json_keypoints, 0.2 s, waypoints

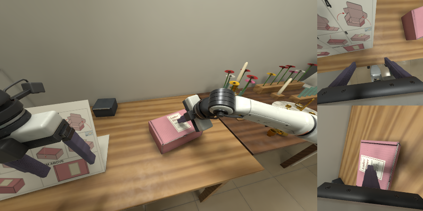R 502 -180 103, 55 16 -82, -79 -24 -57, 0. L 320 212 181, 1 -9 -100, 8 -99 9, 110. Camera 155 -14 488, 78 -12 -62, -16 -99 0
{"right": {"points": [436.1, -199.1, 201.4, 509.7, -177.2, 108.6, 494.0, -181.9, 97.2]}, "left": {"points": [318.9, 222.6, 300.5, 325.6, 147.5, 186.8, 314.7, 276.3, 175.2]}}

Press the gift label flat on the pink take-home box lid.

{"right": {"points": [450.9, -194.4, 192.3, 524.6, -172.4, 99.6, 508.9, -177.2, 88.2]}, "left": {"points": [319.3, 222.7, 300.5, 325.9, 147.6, 186.8, 315.1, 276.4, 175.1]}}
